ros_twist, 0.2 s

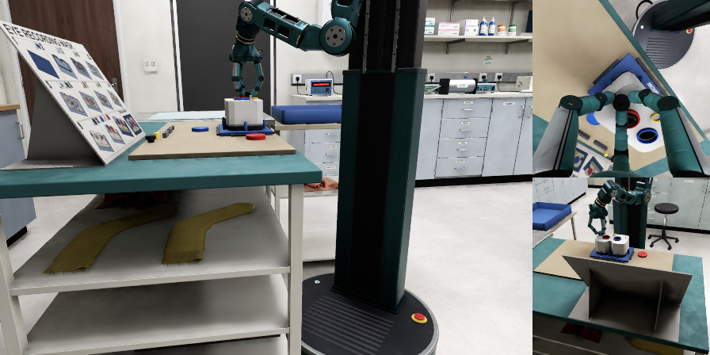R 139 -357 987, 0 1 -100, 46 89 1, 23, tips 0 -20 151, 18 10 152, -16 9 152. Base. Camera 1046 402 1014, -77 -58 -26, -60 80 -1

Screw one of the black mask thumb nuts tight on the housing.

twist: {linear: {x: 0.001, y: -0.002, z: 0.001}, angular: {x: -0.02, y: 0.00, z: 1.61}}
gripper: {position: 0.020}
thumb: {thumb_x: 0.000, thumb_y: 0.004, thumb_z: 0.001}
index: {index_x: -0.018, index_y: -0.007, index_z: -0.006}
middle: {middle_x: 0.016, middle_y: -0.008, middle_z: -0.007}
cmd_vel: {linear: {x: 0.000, y: 0.000}, angular: {z: 0.00}}
